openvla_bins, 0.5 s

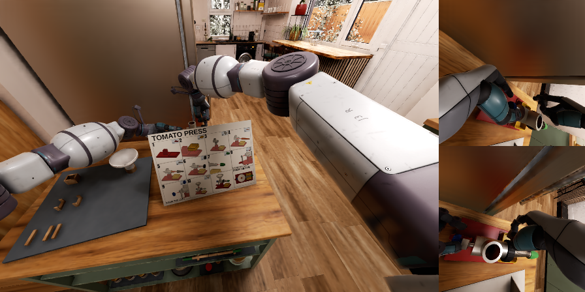R -85 -113 810, 12 97 22, 30 -25 92, 0, tips 44 96 117, 41 136 150, 8 50 80. L -224 -88 822, 99 5 14, 14 -6 -99, 23, tips 24 -26 154, 23 -85 155, 9 -54 92. Base. Head -10 41. Camera 593, 0 -76 -66

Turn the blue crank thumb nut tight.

128 128 128 128 128 128 0 128 128 128 128 128 128 128 128 128 132 144 113 128 128 128 39 126 126 128 128 128 128 128 128 128 128 128 128 128 128
